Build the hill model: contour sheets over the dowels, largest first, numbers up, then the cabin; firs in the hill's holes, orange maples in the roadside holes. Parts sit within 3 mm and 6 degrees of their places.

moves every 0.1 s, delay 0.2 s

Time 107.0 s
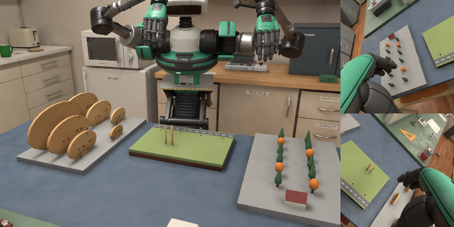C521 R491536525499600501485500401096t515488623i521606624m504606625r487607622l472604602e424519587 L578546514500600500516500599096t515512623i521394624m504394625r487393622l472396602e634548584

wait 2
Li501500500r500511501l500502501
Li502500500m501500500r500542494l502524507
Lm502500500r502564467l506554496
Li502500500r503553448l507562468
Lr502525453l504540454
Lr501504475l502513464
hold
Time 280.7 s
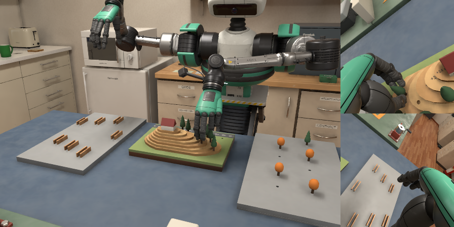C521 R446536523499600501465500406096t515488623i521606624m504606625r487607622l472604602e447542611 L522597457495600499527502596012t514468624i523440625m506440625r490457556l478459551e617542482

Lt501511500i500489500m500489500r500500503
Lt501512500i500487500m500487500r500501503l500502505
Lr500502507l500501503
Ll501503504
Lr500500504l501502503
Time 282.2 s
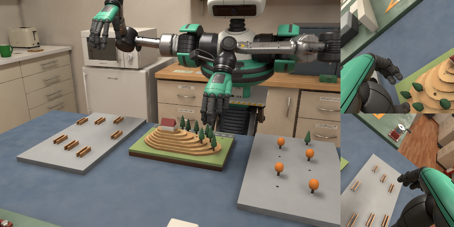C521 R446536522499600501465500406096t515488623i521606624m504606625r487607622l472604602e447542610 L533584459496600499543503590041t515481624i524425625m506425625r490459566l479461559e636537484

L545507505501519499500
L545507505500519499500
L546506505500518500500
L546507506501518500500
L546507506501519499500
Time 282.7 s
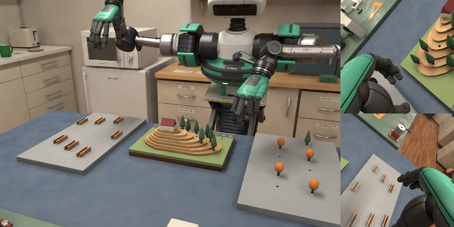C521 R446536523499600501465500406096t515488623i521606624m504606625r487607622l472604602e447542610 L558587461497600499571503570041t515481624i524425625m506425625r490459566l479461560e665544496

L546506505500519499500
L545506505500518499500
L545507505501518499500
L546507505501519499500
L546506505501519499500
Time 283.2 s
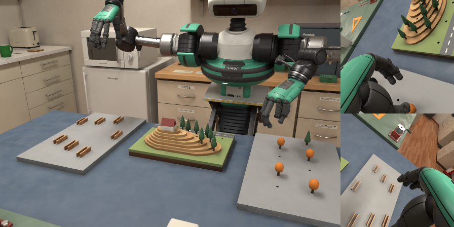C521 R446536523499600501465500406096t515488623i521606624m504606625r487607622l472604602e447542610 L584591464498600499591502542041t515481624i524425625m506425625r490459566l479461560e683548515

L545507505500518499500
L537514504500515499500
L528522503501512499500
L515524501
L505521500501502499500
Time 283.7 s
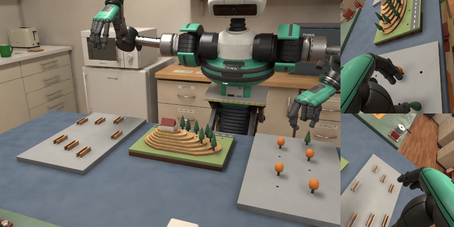C521 R446536523499600501465500406096t515488623i521606624m504606625r487607622l472604602e447542610 L606596467498600499599502512041t515481624i524425625m506425625r490459566l479461560e690549527

L501513500
L500504501500500500500
hold
hold
L500502500t500499500i500502500m501501500
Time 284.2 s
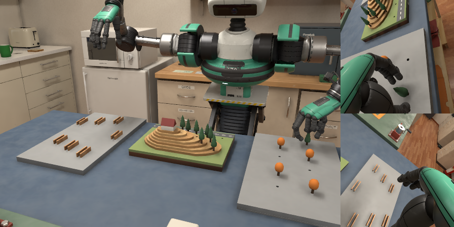C521 R446536523499600501465500406096t515488623i521606624m504606625r487607622l472604602e447542610 L609604467499600500600501508041t515481624i524425625m506425625r490459566l479461560e690549528

L500504500t500493500i500507500m501507500
L500504500t500489500i500511500m500511500
L501504500500500499500t500489500i500511500m500511500
Lt500491500i500511500m500511500
Lt500492500i500505500m500505500
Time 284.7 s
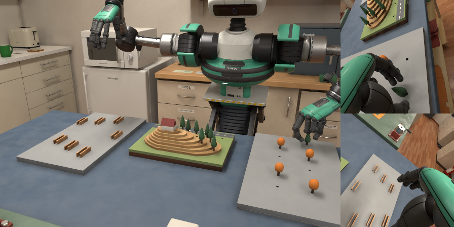C521 R446536523499600501465500406096t515488623i521606624m504606625r487607622l472604602e447542610 L609605467499600500600501508026t515474624i524433625m506433625r490459566l479461560e690549527

Lt500498500i500504500m500505500
L500499501t500503500i500501500m499500500
L500492500t500498499i499503499m500503499l500500499
L498483500t501491497i499505498m500504498r500500497l500500497
L492477500500498500500t501486496i499507498m500507497l501500497
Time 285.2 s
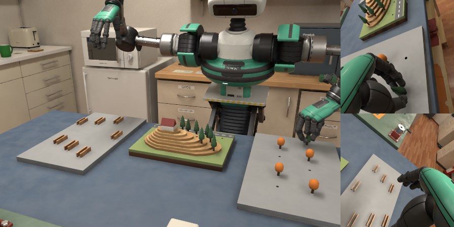C521 R446536523499600501465500406096t515488623i521606624m504606625r487607622l472604602e447542610 L609606467500600500600500508014t515469624i524441625m506440625r490459566l479461560e690549527

L482475500500495500500
L467480499500492500500t501489497r500500497l501499498
L455488499500490500500i499506498l501500498
L449491498500489500500r500500497l500500498e482497466
L448491498500489500500r500500497l500500498e478493465
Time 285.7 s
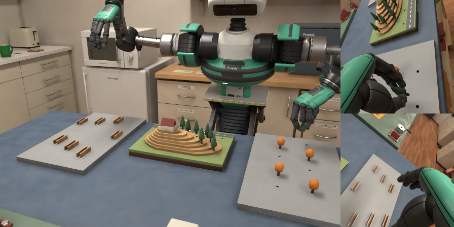C521 R446536523499600501465500406096t515488623i521606624m504606625r487607622l472604602e447542610 L598595467500600500599500517009t515466623i524443625m506442625r490459562l479460556e686548520

L449490498499489501500
L449491499499488501500r500499497l500499498
L449490499499488501500
L449490499500489500500e462490467
L448491499500489500500r499499499l500499498e457487469
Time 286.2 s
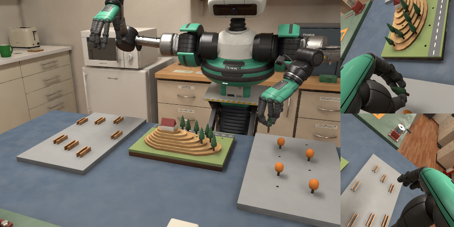C521 R446536523499600501465500406096t515488623i521606624m504606625r487607622l472604602e447542610 L570590466500600500593500537009t515466623i524443625m506442625r491459558l479460553e671545500

L448491498499488500500e453487472
L449490498499488501500e453488477
L449491499500488501500r500499499
L449490499499488501500
L450493499499489500500
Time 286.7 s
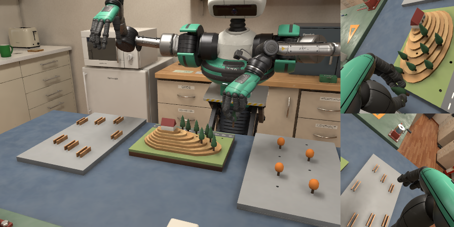C521 R446536523499600501465500406096t515488623i521606624m504606625r487607622l472604602e447542610 L542585466499600501583500556009t515466623i524443625m506442625r490458557l478459551e645538486

L458504498499491500500
L468515499499493500500e466500497
L483519499500496501500
L496517499
L501512500
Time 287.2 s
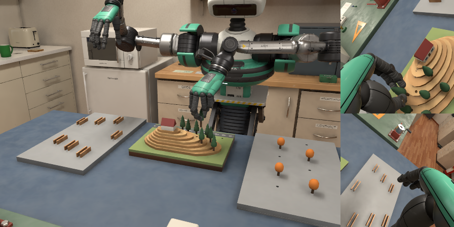C521 R446536523499600501465500406096t515488623i521606624m504606625r487607622l472604602e447541611 L519586466500600501572500569009t515466623i524443625m506442625r490457556l478459551e623537483

L501505500499500500500
hold
hold
hold
hold
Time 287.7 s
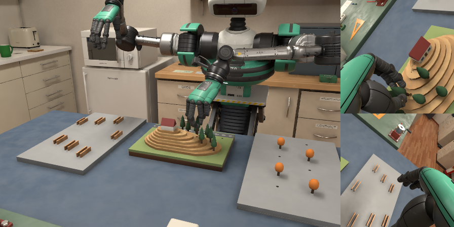C521 R446536523499600501465500406096t515488623i521606624m504606625r487607622l472604602e447541611 L519591465499600500572501570009t515466623i524443625m506442625r490457556l478459551e623539483

hold
L500501500
L499503500501500500500
L499504500
L500504500
L500504500
L500504500
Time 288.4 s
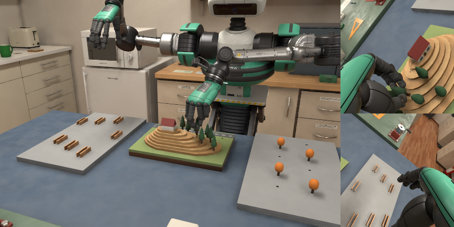C521 R446536523499600501465500406096t515488623i521606624m504606625r487607622l472604602e447541611 L519592465499600501572500570009t515466623i524443625m506442625r490457556l478459551e623540482

L500504500
L500503500
L500502500
L501502500
hold
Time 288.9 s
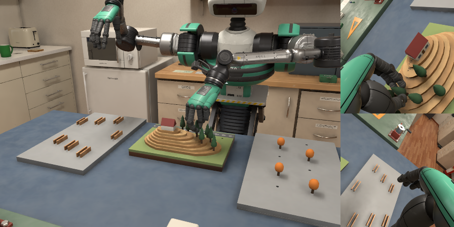C521 R446536523499600501465500406096t515488623i521606624m504606625r487607622l472604602e447541611 L519594465499600501572500570009t515466623i524443625m506442625r490457556l478459551e623541482

hold
hold
Lt500495499i499503499m500503499
Lt501500500i500501500m500501500
Lt500501500i500499500m500499500
